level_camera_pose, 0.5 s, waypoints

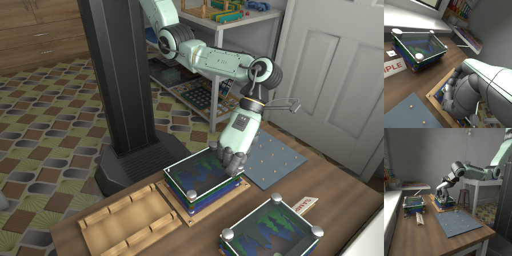R 128 514 484, 0 100 0, -61 0 -79, 9, tips 21 37 129, 24 75 131, 8 54 84, -13 50 74. Base. Camera 1304, 0 61 79, 100 -1 0
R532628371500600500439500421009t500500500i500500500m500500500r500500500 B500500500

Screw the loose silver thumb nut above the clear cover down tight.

R532628371500600500439500421014t497497499i504504499r500500499
